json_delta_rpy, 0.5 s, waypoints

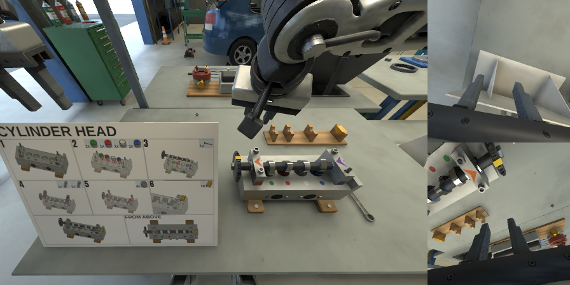R 384 -98 231, 46 -10 -88, 26 96 3, 30. L 369 330 276, 1 1 -100, 9 -100 0, 50. Base. Head 0 47. Camera 119 0 429, 68 0 -73, 0 -100 0

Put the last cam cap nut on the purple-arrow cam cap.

{"right": {"position": {"x": 152.2, "y": 83.7, "z": -73.5}, "rotation": {"roll": 3.4, "pitch": -12.6, "yaw": 28.2}}, "left": {"position": {"x": 0.8, "y": -0.1, "z": -0.2}}, "base": {"forward": -0.1, "left": 0.0, "turn_left": 0.0}}
